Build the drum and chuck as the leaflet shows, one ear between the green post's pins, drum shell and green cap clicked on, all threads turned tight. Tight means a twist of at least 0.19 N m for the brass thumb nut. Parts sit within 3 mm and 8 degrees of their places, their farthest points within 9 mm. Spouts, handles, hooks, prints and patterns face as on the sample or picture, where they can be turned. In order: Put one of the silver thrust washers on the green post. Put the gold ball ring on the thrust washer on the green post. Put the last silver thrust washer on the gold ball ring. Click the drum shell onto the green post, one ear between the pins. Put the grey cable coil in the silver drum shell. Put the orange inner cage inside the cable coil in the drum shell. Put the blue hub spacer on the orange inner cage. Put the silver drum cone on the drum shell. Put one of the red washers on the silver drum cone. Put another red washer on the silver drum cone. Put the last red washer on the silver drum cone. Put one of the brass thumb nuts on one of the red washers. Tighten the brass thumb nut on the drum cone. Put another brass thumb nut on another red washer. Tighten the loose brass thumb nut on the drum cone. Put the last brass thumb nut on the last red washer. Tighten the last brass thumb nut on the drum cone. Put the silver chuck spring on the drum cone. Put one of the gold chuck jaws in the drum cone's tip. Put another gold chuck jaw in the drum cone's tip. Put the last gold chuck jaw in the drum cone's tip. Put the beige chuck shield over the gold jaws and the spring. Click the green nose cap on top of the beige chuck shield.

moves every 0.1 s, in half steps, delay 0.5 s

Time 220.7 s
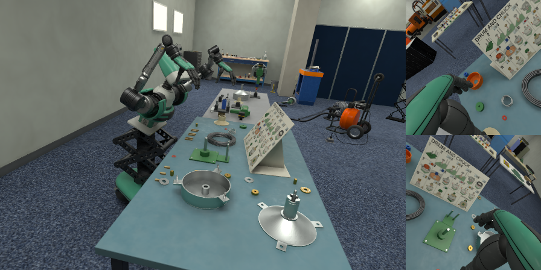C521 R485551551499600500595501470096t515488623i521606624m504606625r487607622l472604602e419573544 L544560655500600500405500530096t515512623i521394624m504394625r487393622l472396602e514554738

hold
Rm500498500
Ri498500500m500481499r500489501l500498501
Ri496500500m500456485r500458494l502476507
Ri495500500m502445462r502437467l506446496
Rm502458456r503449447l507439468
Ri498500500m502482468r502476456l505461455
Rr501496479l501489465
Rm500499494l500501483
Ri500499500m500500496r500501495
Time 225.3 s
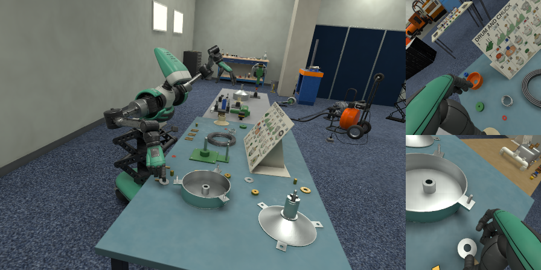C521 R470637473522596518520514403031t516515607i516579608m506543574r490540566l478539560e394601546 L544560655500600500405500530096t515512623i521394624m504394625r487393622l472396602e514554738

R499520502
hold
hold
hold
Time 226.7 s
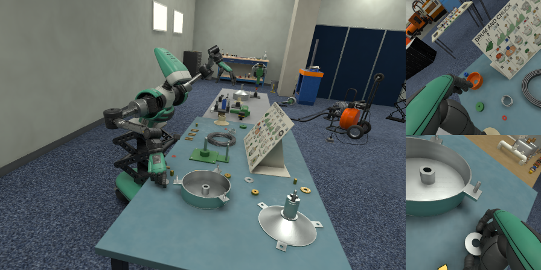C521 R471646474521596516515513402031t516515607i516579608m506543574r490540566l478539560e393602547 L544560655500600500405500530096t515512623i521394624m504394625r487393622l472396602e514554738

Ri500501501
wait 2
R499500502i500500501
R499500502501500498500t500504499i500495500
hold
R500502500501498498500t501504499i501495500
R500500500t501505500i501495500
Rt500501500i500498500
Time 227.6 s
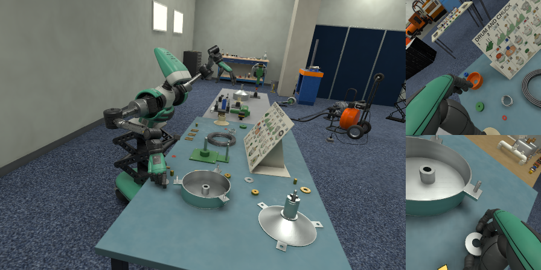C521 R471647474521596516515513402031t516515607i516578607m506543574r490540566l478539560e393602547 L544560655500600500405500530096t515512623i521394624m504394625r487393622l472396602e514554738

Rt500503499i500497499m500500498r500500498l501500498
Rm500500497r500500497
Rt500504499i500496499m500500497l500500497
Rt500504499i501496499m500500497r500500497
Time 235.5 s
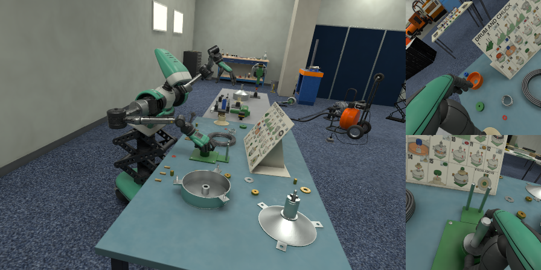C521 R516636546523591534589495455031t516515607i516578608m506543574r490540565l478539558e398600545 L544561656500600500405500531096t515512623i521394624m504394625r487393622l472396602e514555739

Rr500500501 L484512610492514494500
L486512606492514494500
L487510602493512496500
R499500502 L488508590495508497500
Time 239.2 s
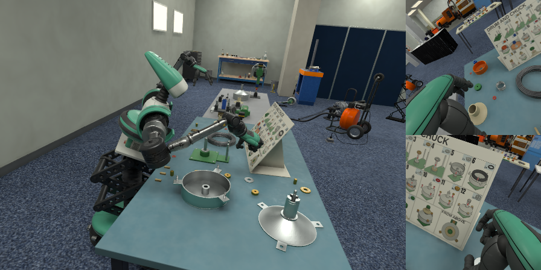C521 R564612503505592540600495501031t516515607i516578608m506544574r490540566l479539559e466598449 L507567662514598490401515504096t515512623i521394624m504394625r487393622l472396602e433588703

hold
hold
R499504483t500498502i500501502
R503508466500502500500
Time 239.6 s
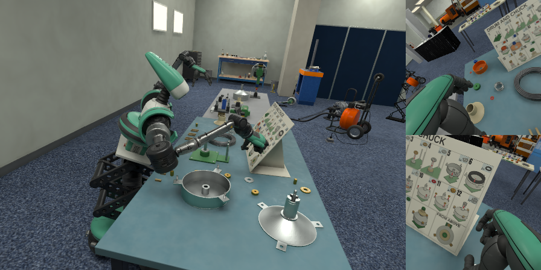C521 R568612501503592540600495504031t516515607i516578608m506544574r490540566l479539559e472598444 L506567658515598490401515501096t515512623i521394624m504394625r487393622l472396602e430588697

R510516442500508500500
R524522422501516503500
R550524422501520503500
R575524435501522503500
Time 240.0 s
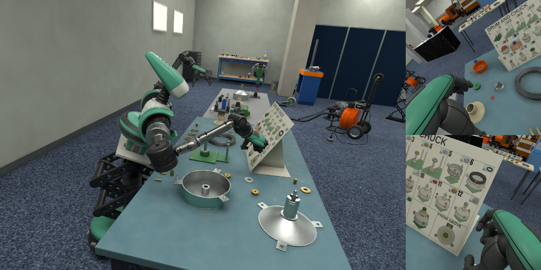C521 R568611502503592540600495504031t516515607i516578608m506544574r490540566l479539559e472598444 L506567659515598490401515501096t515512623i521394624m504394625r487393622l472396602e430588697

R593520454499522502500
R604516471499524502500
R607514480499524502500
R608512486500524500500
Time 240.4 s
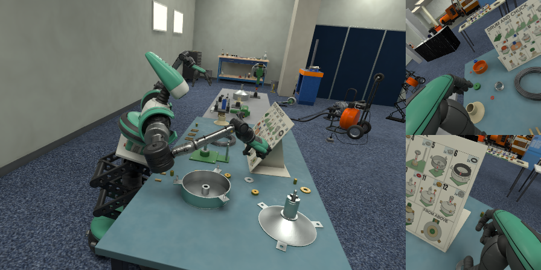C521 R571615490505591540600495498034t516513609i516580610m506544574r490540566l479539559e468598443 L506567659515598490401515501096t515512623i521394624m504394625r487393622l472396602e430588697

R609514489500524500500e589488547
R609518491499524502500e592486560
R605528491499524502500e585492567
R594544493499524502500e577500571
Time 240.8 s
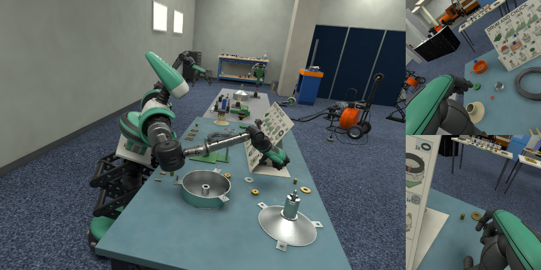C521 R589619479509592539598498482034t516513609i516580610m506544574r490540566l479539559e481597447 L506567659515598490401515501096t515512623i521394624m504394625r487393622l472396602e430588697

R567556494498518499500
R537560498498510499500
R516550498
R506532502
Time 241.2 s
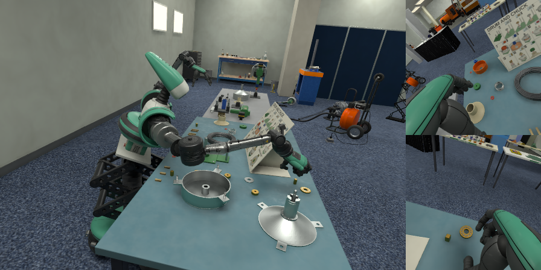C521 R613622475514592537594500466034t516513609i516580610m506544574r490540566l479539559e500595457 L506567659515598490401515501096t515512623i521394624m504394625r487393622l472396602e430588697

R499516502
hold
hold
hold
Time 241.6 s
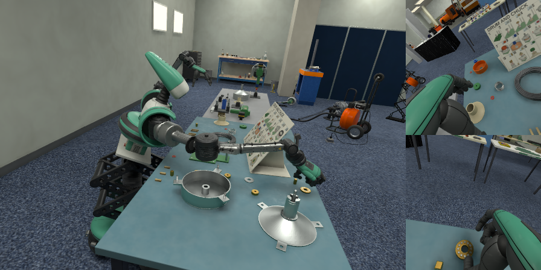C521 R628633474517592535589501455034t516513609i516580610m506544574r490540566l479539559e513597468 L506567659515598490401515501096t515512623i521394624m504394625r487393622l472396602e430588697

R504508505
R506516509
R507528512
R504534508
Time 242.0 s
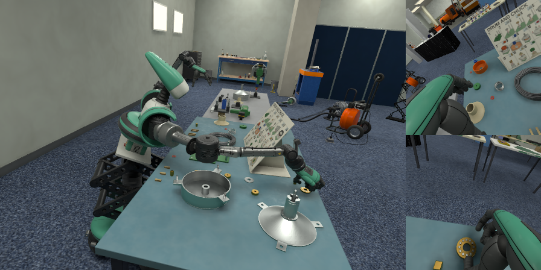C521 R628638474518592535589500454034t516513609i516580610m506544574r490540566l479539559e513598469 L506567659515598490401515501096t515512623i521394624m504394625r487393622l472396602e430588697

R502530504
R499520502
R499508502
Rt499500500
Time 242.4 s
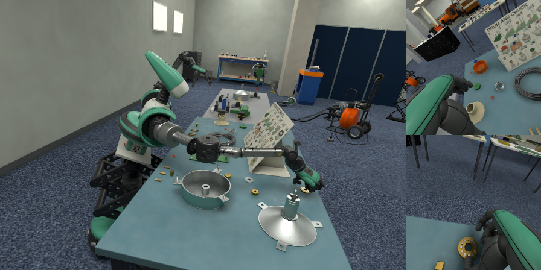C521 R629639475518592535589500454034t516513609i516580610m506544574r490540566l479539559e514599469 L506567659515598490401515501096t515512623i521394624m504394625r487393622l472396602e430588697

hold
hold
R500506500i499501500
R500508500t500503498i500498497
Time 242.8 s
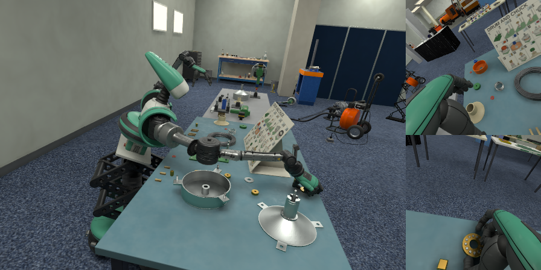C521 R630645476518592535589500454033t516514609i516580610m506544574r490540566l479539559e514601470 L506567659515598490401515501096t515512623i521394624m504394625r487393622l472396602e430588697

Rt500505498i500496498
Ri501495498
Rt500505500i501495500
Rt500505500i500495500
Rt500502500i500499500
Rt499502499i500497499r500500499
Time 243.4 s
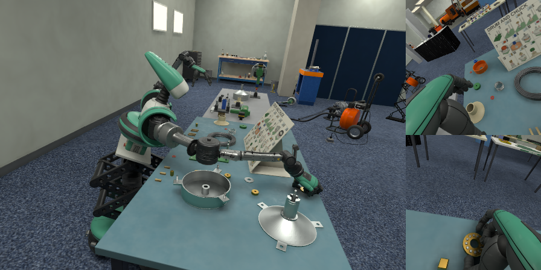C521 R630646476518592535589500454031t516515607i516578608m506544574r490540566l479539559e514602470 L506567659515598490401515501096t515512623i521394624m504394625r487393622l472396602e430588697

Rt500506499i501494498m500500497r500500497l500500498
Rt500508498i501492497l501500497
Rm500500497r500500497
Rt500509498i501491497m500500497r500500497l501501497
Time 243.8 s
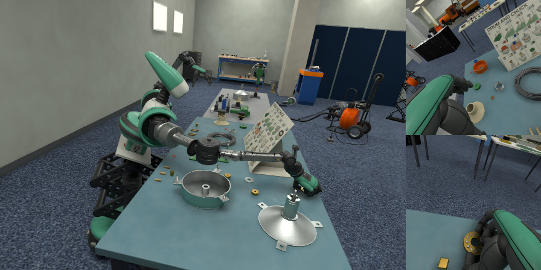C521 R630646476518592535589500454025t517519607i516574608m506544574r490540566l479539559e514602470 L506567659515598490401515501096t515512623i521394624m504394625r487393622l472396602e430588697

Rm500500497r500500497
Rm500500497r500500497l500500498
Rm500500497r500500497l500500498
R501496498
R501490498m500500497r500501498l500501498
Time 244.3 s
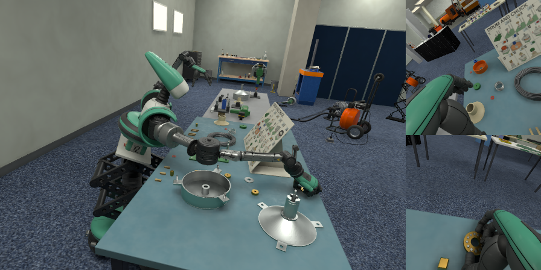C521 R630646476518592535589500454024t517519606i517573607m506544571r490540563l479539557e514602470 L506567659515598490401515501096t515512623i521394624m504394625r487393622l472396602e430588697

R500480500t499507498i501493498m500500497r500501498
R499466502t500505499i501495499l500501498
R500438500500498500500t500504499i501496499m500501499r500501499l500501499
R500412500500492500500r499502499
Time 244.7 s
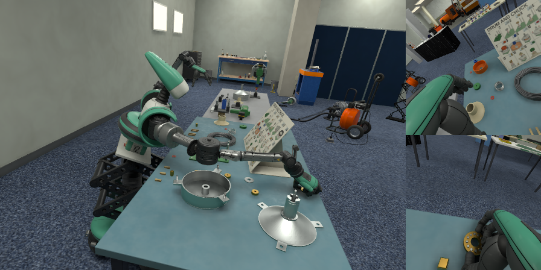C521 R630646476518592535589500454024t517520606i517573607m506544567r490540560l479540554e514602470 L506567659515598490401515501096t515512623i521394624m504394625r487393622l472396602e430588697

R499398502500482500500t500505499i501495499e510460517
R496392502500474500500t500506498i501494498e519454529
R484392506500468500500t500507498i501493498m500500499
R468398512500464500500i501492497
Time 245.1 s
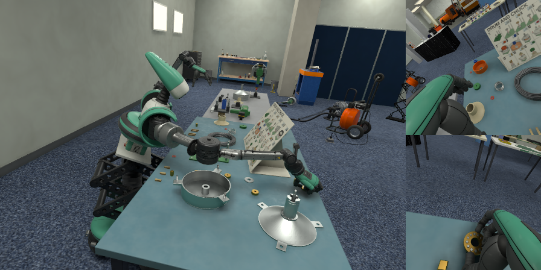C521 R630644476518592535589500454024t517520607i517573607m506544564r490541557l479541552e514600470 L506567659515598490401515501096t515512623i521394624m504394625r487393622l472396602e430588697

R446416516500462500500t501508498i501491497
R426434525500460500500r500501499
R408458525500460500500
R401478530502462501500
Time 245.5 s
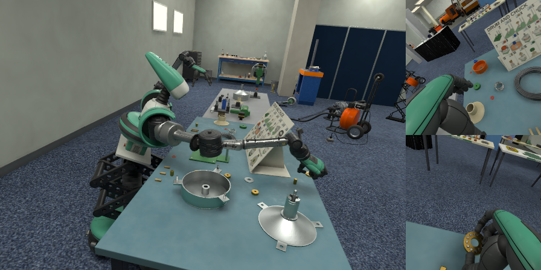C521 R629622476514592536594500465025t516520607i517573608m506545563r490542556l478541551e517593474 L506567659515598490401515501096t515512623i521394624m504394625r487393622l472396602e430589697

R397492532502462501500e434516437
R396500534502462501500
R396502534501460503500
R397504535501460503500
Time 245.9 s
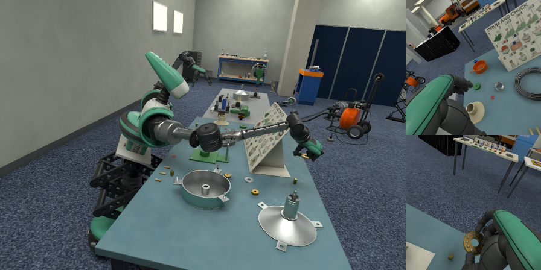C521 R620605479505592538599499489025t517520606i517573607m506545563r490542556l478541551e513588471 L506567659515598490401515501096t515512623i521394624m504394625r487393622l472396602e430588697

R397504535502462501500
R395506535501462503500
R396504536501460503500
R397504539501460503500
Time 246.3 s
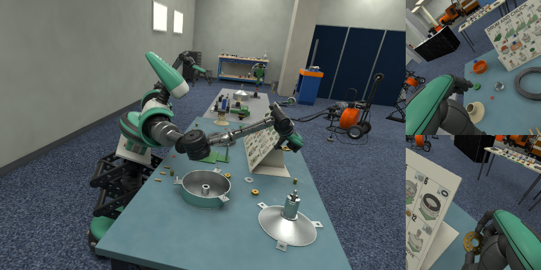C521 R596601487493592538598499520025t517520607i517573607m506545563r490543556l478541551e500591457 L506567659515598490401515501096t515512623i521394624m504394625r487393622l472396602e430588697

R399504546501462503500
R402506552501462503500
R407506560501462503500
R412506566502462501500
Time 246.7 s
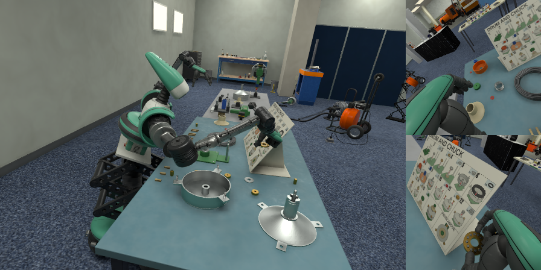C521 R573602494482592534588499547025t517520607i517573607m506545563r490543556l478541551e488594450 L506567659515598490401515501096t515512623i521394624m504394625r487393622l472396602e430588697

R417506574502460501500
R421508582501460503500
R428508589501462503500
R433510592501464503500
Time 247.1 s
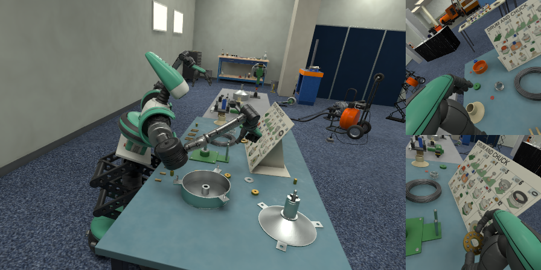C521 R554602502474592528573500568025t517520607i517573607m506545563r490543556l478541551e479596446 L506567659515598490401515501096t515512623i521394624m504394625r487393622l472396602e430588697

R435514594501468503500
R438522589502474501500e539494514
R451532573502482501500e527492511
R463542552502492501500
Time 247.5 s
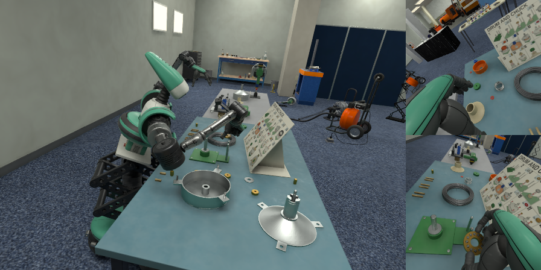C521 R533604518467592518547500588025t517520607i517573607m506545563r490543556l478541551e478596446 L506567659515598490401515501096t515512623i521394624m504394625r487393622l472396602e430588697

R479542527502498501500
R494534508
R502518501
R500506500
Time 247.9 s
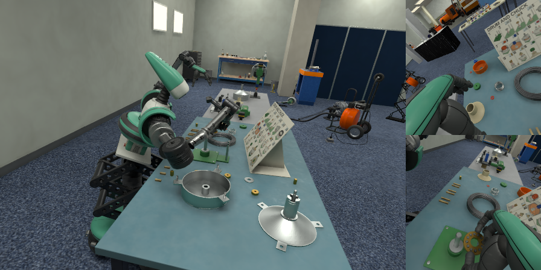C521 R521606535463592510527500596025t517520607i517573607m506545563r490543556l478541551e486595449 L506567659515598490401515501096t515512623i521394624m504394625r487393622l472396602e430588697

hold
hold
hold
hold
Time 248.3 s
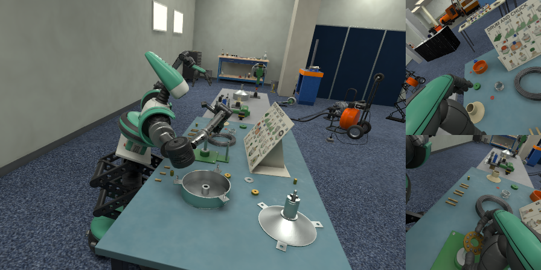C521 R515615544462592508521500598025t517520607i517573607m506545563r490543556l478541551e487595449 L506567659515598490401515501096t515512623i521394624m504394625r487393622l472396602e430588697

R497502501498500499500
R493504500496500499500
R493506500
R494506501
hold
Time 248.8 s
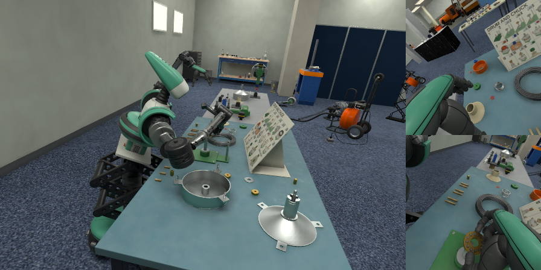C521 R515616544462592509521500598025t517520607i517573607m506545563r490543556l478541551e487596449 L506567659515598490401515501096t515512623i521394624m504394625r487393622l472396602e430588697

hold
hold
R501506498
R501512498
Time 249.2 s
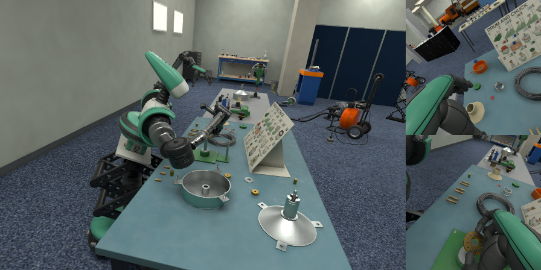C521 R514617544462592507521502598025t517520607i517573607m506545563r490543556l478541551e487596449 L506567659515598490401515501096t515512623i521394624m504394625r487393622l472396602e430588697

R498512499
R498510499
R500506500
hold
hold
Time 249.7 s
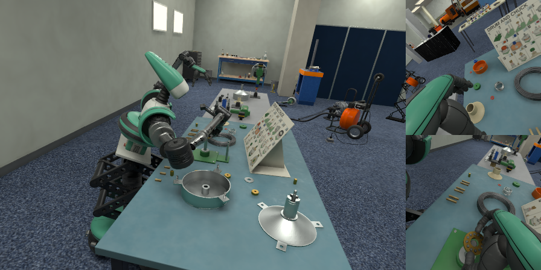C521 R514618544462592507521501598025t517520607i517573607m506545563r490543556l478541551e486596449 L506567659515598490401515501096t515512623i521394624m504394625r487393622l472396602e430588697

hold
R500510500
R500524500
R500538500
